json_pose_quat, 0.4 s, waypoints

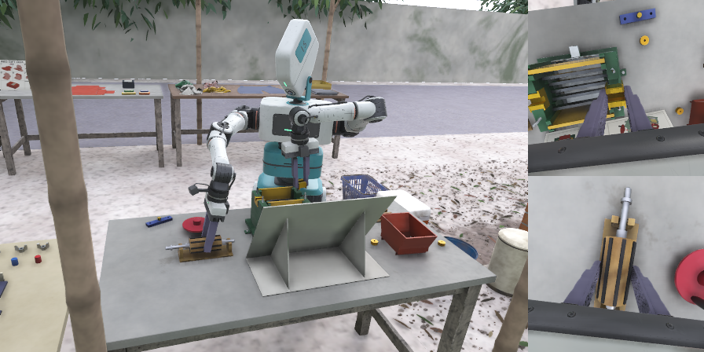R 667 -282 42, 7 -19 -98, -93 -36 0, 54. L 430 30 190, -5 11 -99, -36 93 12, 29. Base. Camera 1764 -41 748, -93 -5 -37, -7 100 5
{"right": {"position": [0.667, -0.282, 0.042], "rotation": [0.058, 0.819, -0.564, 0.085], "gripper": 0.054}, "left": {"position": [0.430, 0.030, 0.190], "rotation": [0.013, 0.183, -0.981, -0.060], "gripper": 0.029}, "base": [0.000, 0.000, 0.000]}

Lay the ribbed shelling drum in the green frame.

{"right": {"gripper": 0.044}, "left": {"position": [0.429, 0.029, 0.178], "rotation": [0.013, 0.181, -0.982, -0.060], "gripper": 0.019}}
